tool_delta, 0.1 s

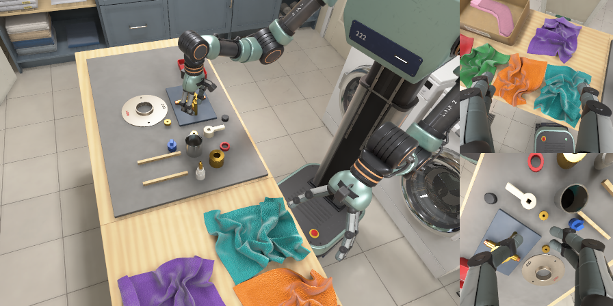R -66 790 836, 0 100 -1, -50 -1 -87, 41, tips 0 -30 145, 12 29 146, -12 28 146. L 241 654 326, -45 82 -36, -62 0 79, 126, tips 0 75 145, 12 -74 147, -12 -74 147. Base. Camera 933, 6 78 62, 100 -7 0

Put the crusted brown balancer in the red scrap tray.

R458452505501499529500t500500500i500500500m500501500 L500500500500500500500 B500500500
